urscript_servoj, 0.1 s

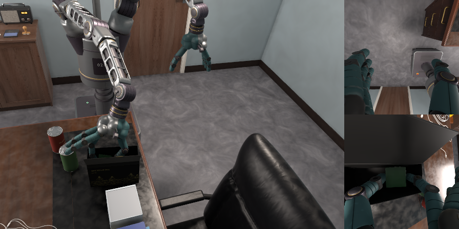R joints -22 87 -41 31 -9 57 118, 1030 -114 923, 33 -41 -85, -17 -91 37, 63, tips 0 -66 232, 37 164 206, 0 25 237, -37 164 206. L joints 0 18 -29 106 -12 50 70, 558 499 1094, 0 -1 -100, 0 -100 1, 202, tips 0 120 232, 37 -117 235, 0 -117 235, -37 -117 235. Torso joints 143. Camera 1884 -137 1975, -69 29 -66, 30 95 10
servoj([-0.3855, 1.5214, -0.7225, 0.5491, -0.1502, 1.0017, 2.0616]) # right
rq_move(176) # right
set_thumb([0.000, -0.066, 0.232]) # right
set_index([0.037, 0.164, 0.206]) # right
set_middle([0.000, 0.025, 0.237]) # right
set_ring([-0.037, 0.164, 0.206]) # right
servoj([-0.0085, 0.3055, -0.5065, 1.8476, -0.2101, 0.8757, 1.2232]) # left
rq_move(0) # left
set_thumb([0.000, 0.120, 0.232]) # left
set_index([0.037, -0.117, 0.235]) # left
set_middle([0.000, -0.117, 0.235]) # left
set_ring([-0.037, -0.117, 0.235]) # left
set_torso([0.143])

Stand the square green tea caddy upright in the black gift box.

servoj([-0.3830, 1.5277, -0.7210, 0.5597, -0.1493, 0.9816, 2.0657]) # right
rq_move(195) # right
set_thumb([0.000, -0.061, 0.232]) # right
set_middle([0.000, 0.017, 0.234]) # right
servoj([-0.0079, 0.3060, -0.5063, 1.8470, -0.2095, 0.8766, 1.2226]) # left
set_index([0.037, -0.117, 0.234]) # left
set_middle([0.000, -0.117, 0.234]) # left
set_ring([-0.037, -0.117, 0.234]) # left
